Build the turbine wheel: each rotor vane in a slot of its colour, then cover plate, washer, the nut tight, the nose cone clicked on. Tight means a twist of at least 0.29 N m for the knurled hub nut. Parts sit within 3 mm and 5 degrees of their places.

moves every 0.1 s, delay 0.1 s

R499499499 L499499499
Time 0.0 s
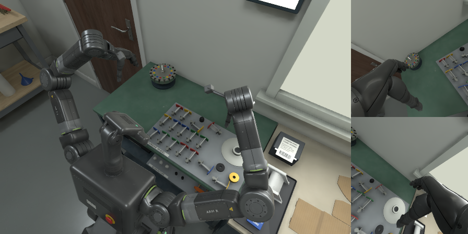C554 R555660368500600500552500585096t515488623i521606624m504606625r487607622l472604602e558660287 L445651421500600500447500415096t515512623i521394624m504394625r487393622l472396602e369650408

hold
Li501500500r500511501l500502501
Li502500500m501500500r500542494l502524507
Li502500500m502500500r502563467l506554496
Lr503550448l507561468
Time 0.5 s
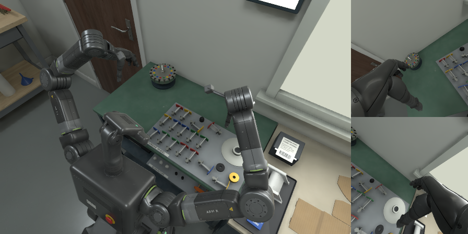C554 R555660368500600500552500585096t515488623i521606624m504606625r487607622l472604602e558660287 L445651421500600500447500415096t515512623i522395624m505394625r487424620l473411608e369650408

Ll505538455
Ll501511465
Ll500500486
Li501502501r500500495l500499494
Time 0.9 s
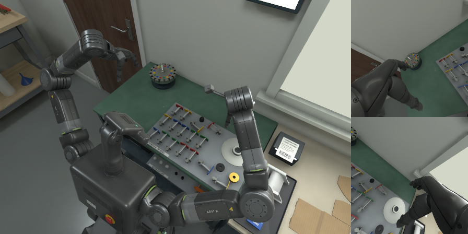C554 R555660368500600500552500585096t515488623i521606624m504606625r487607622l472604602e558660287 L445651421500600500447500415096t515512623i523394624m506394625r490460571l478462564e369650408

L499499500t500494501i500509501m500506500
Lt500489501i500514501m500512500
L502501506t500488501i500512500m500512500
L506505516t500487500i500510500m500512500
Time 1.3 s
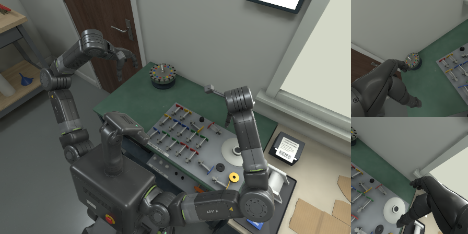C554 R555660368500600500552500585096t515488623i521606624m504606625r487607622l472604602e558660287 L445651422500600500447500415084t515504624i523407626m506403625r490460566l479461560e369650408

L513511530500501500500t500487500i500511500m500512500
L519517543t500487500i500511500m500512500
L523524552500501500500t500489500i500509500m500512500e515513514
L525529557t500494500i500501500m500502500l500500499e517515514
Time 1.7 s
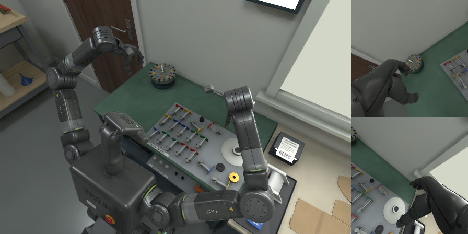C554 R555660368500600500552500585096t515488623i521606624m504606625r487607622l472604602e558660287 L452657436500600499447499415055t515488624i523420626m506418625r490460566l479461560e373653412

L525533559501502499500t501483498i500507499m500507498r500500498l501499498e520518516
L526537560t500498500i500502500m500503500r500499500l501500500e524520516
L526538560501502499500t500494499i500506499m500506499r500499499l501500500e528520515
L526540559t499506501i500499500m500500501r500500501l500500501e533522514
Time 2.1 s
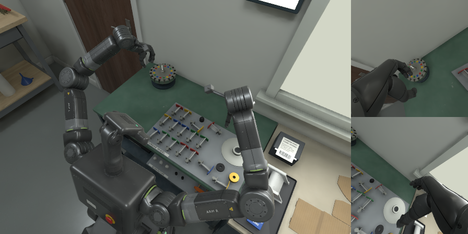C554 R555660368500600500552500585096t515488623i521606624m504606625r487607622l472604602e558660287 L463672462500600499445499417038t515478624i523425625m506424625r490460566l479461559e382660418

L525540558501501499500e537521511
L524540556501501500500e544520507
L521537548t500502500
L516534536502501499500
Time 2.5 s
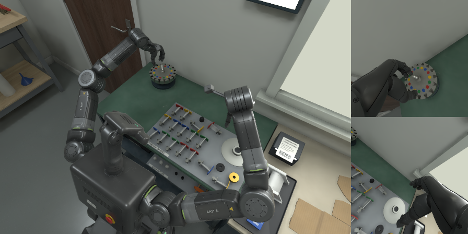C554 R555660368500600500552500585096t515488623i521606624m504606625r487607622l472604602e558660287 L473689486499600498443498418043t515482625i523424625m506424625r490460566l479461560e398668423

L510530523
L504524511
L500517503
L498511500
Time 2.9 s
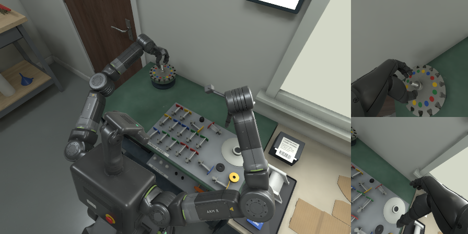C554 R555660368500600500552500585096t515488623i521606624m504606625r487607622l472604602e558660287 L477702495500600500442500418043t515483624i523424625m506424625r490460566l479461560e408675424

L499506499
hold
hold
L499499499
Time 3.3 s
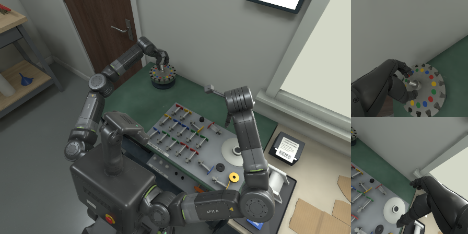C554 R555660368500600500552500585096t515488623i521606624m504606625r487607622l472604602e558660287 L477704495500600500442500418043t515483624i523424625m506424625r490460566l479461560e406677425

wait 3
L498498498
L497497498
hold
hold
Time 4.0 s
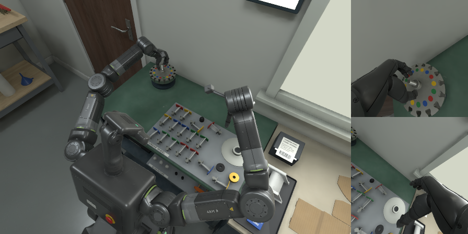C554 R555660368500600500552500585096t515488623i521606624m504606625r487607622l472604602e558660287 L477704495500600500442500418043t515483624i523424625m506424625r490460566l479461560e405677425

hold
L500505500
L500511500
L499516500
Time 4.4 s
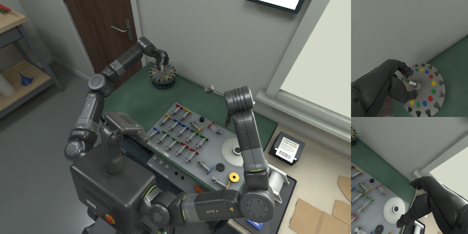C554 R555660368500600500552500585096t515488623i521606624m504606625r487607622l472604602e558659287 L477705495500600500442500418043t515483624i523424625m506424625r490460566l479461560e405677426

L499516500
L499513499
L499508499t500497500i500502500m500503500
L499503499500501500500t500491500i500508500m500508500
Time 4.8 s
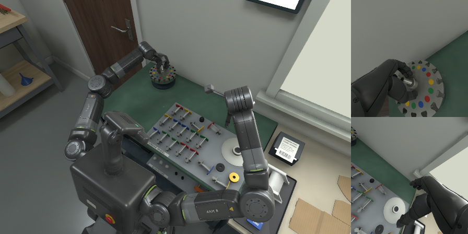C554 R555660368500600500552500585096t515488623i521606624m504606625r487607622l472604602e558660287 L477712495500600500442500418043t515483624i523424625m506424625r490460566l479461560e403681427

Lt500488500i500511500m500512500
Lt500488500i500511500m500512500
Lt500497500i500503500m500501500
L499499499500499500500t501488496i499504498m500505497r500500498l500500499
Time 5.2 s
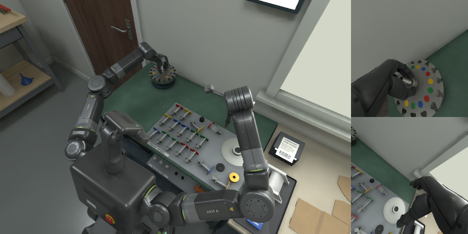C554 R555660368500600500552500585096t515488623i521606624m504606625r487607622l472604602e558660287 L477712495500600500442500419024t515474625i524434626m506434626r490460566l479461560e403682427

Lt503474490i498510496m500511494r500500497l500500497
Lt504466485i498515494m500516492
Lt503474491i499511497m500512495r500500497l501499497
Lr500500497
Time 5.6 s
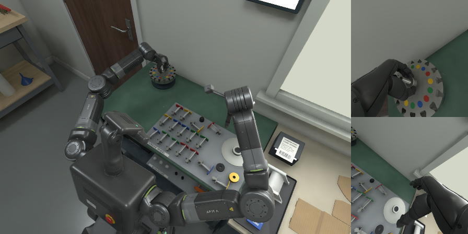C554 R555660368500600500552500585096t515488623i521606624m504606625r487607622l472604602e558660287 L477713495500600500442500418022t515471624i524435624m506434625r490460563l479461557e403682427

Lt503472488i498512496m499514494r500500497l501499498
Lt502478492i498509497m500510496r500500497l500500498
Lt502475490i498511496m500512495l500500498
Lt503470488i498513496m500514494r500499497l500500498
L498498498t503468486i498514495m499515493l500499498
L497498497
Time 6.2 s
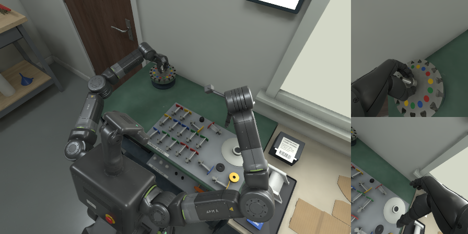C554 R555660368500600500552500585096t515488623i521606624m504606625r487607622l472604602e558660287 L477713495500600500442500418022t515472624i524435624m506434625r491460559l479460553e403682427

L497498496t503472489i498513496m500514494r499499499l500499499e498497500
L496498496t502480493i498510497m500511495r499499499l500499499e498496500
L496498495t502477492i498512497m500514495
L496498494t502474490i498515495m500516493r500499499
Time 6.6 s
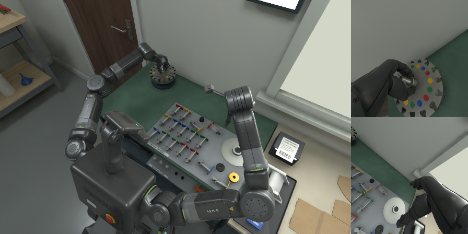C554 R555660368500600500552500585096t515488623i521606624m504606625r487607622l472604602e558660287 L476713495500600500442500418022t515470623i524433625m506433625r490459557l478458552e401681427

L495498493t503472488i498518494m500519492r500498499
L495498493
L495498492t502475489i497520493m499521491
L495498492m499522491
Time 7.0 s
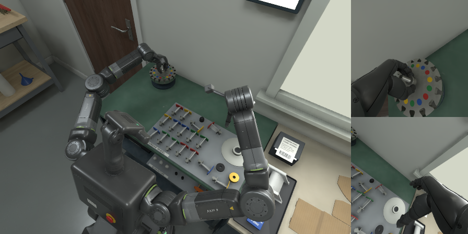C554 R555660368500600500552500585096t515488623i521606624m504606625r487607622l472604602e558660287 L476713494501600501442501418021t516467623i525431625m506430625r490457556l478458551e399680427

L495498492t503474488i496518494m500520492
hold
R498498498
hold
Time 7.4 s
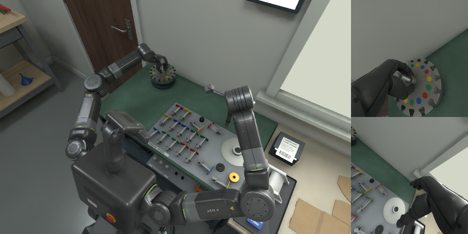C554 R555660368500600500552500585096t515488623i521606624m504606625r487607622l472604602e558660287 L476713494501600501442501418021t516464622i525428625m506427626r490457556l478458551e398680427

hold
L495499493
L494499492
L494498491
L493499491
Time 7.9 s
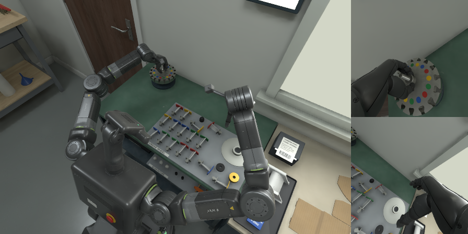C554 R555660368500600500552500585096t515488623i521606624m504606625r487607622l472604602e558660287 L475713493501600501442502418021t516462621i525427626m506425626r490457556l478458551e397680427

L493499490
L493499490
L493499489t502482491i496525494m499527491
L493499489
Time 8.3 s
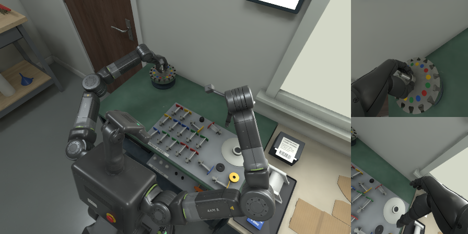C554 R555660368500600500552500585096t515488623i521606624m504606625r487607622l472604602e558660287 L475712493501600502443502418020t517458620i526423626m506422627r490457556l478458551e395680427

L492499489
L492500489t501485492i496528493
L492500489
L491500488t501487493m500531490
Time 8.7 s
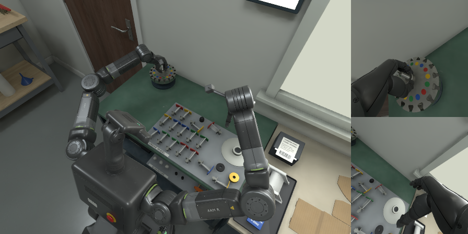C554 R555660368500600500552500585096t515488623i521606624m504606625r487607622l472604602e558660287 L474712492501600502442502418020t517455619i526421627m505419627r490457556l478458551e394680427

L491500488
L491501488
hold
hold
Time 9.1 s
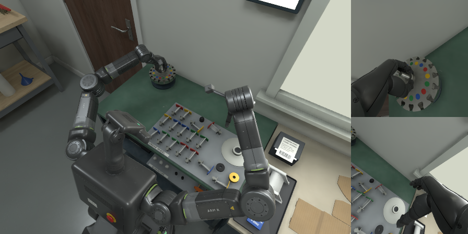C554 R555660368500600500552500585096t515488623i521606624m504606625r487607622l472604602e558660286 L474711491502600502442503418019t517454618i527421627m504418628r490457556l478458551e392680427

hold
Lt501492496m502533489
hold
L493503493
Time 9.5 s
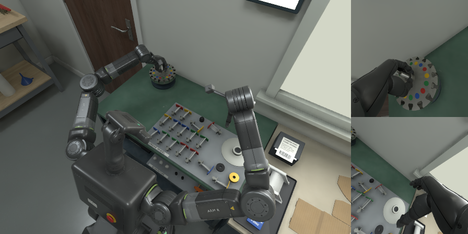C554 R555660368499600500553500585096t515488623i521606624m504606625r487607622l472604602e558660287 L474712490502600502442503418015t518449616i528422626m503416628r490457556l478458551e392680427

L493502494
L494502495
L495502496
L496501497
